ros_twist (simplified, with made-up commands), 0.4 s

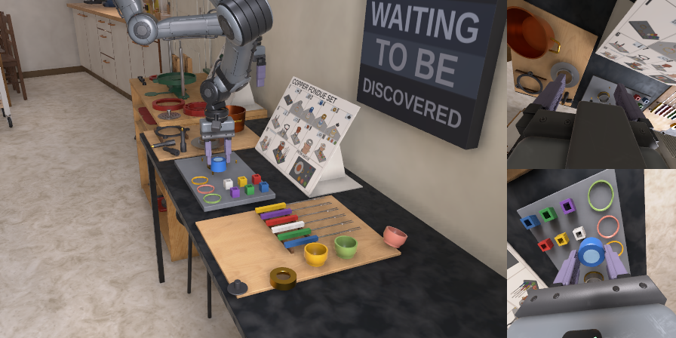R 187 -239 106, 1 0 -100, -94 35 -1, 46. L 463 -6 261, 0 0 -100, 0 -100 0, 94. Base. Camera -426 -1326 633, 51 75 -41, 83 -56 1

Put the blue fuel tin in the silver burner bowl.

right_twist: {linear: {x: 0.126, y: 0.240, z: 0.014}, angular: {x: 0.00, y: 0.00, z: 0.30}}
right_gripper: {position: 0.039}
left_twist: {linear: {x: 0.000, y: 0.000, z: 0.000}, angular: {x: 0.00, y: 0.00, z: 0.00}}
left_gripper: {position: 0.094}
cmd_vel: {linear: {x: 0.000, y: 0.000}, angular: {z: 0.000}}
